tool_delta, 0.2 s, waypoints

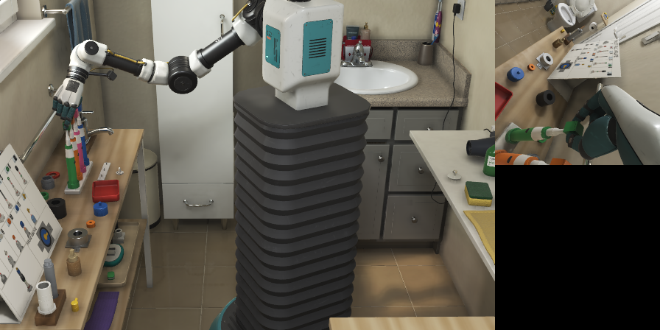R -560 803 1903, -32 95 -6, 3 -6 -100, 6, tips 15 31 124, 16 59 125, 7 45 63, -11 43 56, -22 42 51. Base. Camera 1040, 0 44 90, 100 0 0

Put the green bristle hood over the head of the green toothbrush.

R500500502500500500494t501513496i502488496m500500500r500500500l501499501 B500500500
